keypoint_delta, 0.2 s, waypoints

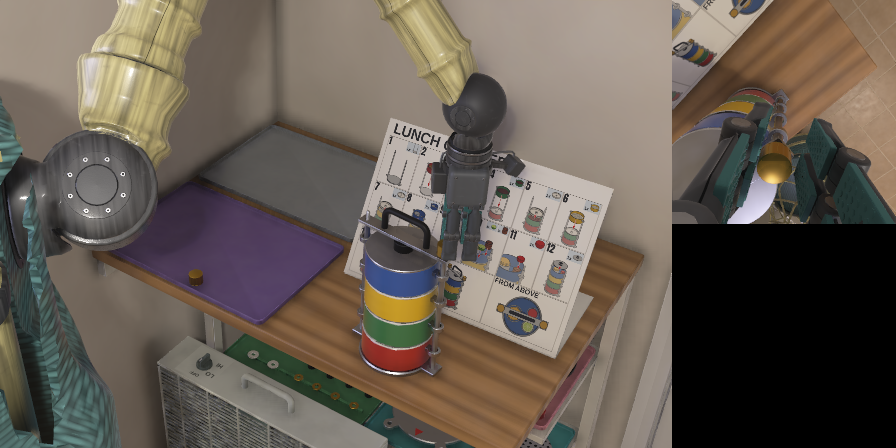R 203 853 1143, 1 100 0, -4 0 -100, 30. Base. Camera 1985, 1 59 81, 100 -2 0

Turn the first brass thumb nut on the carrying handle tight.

R498499510474500494524500505 B500500500
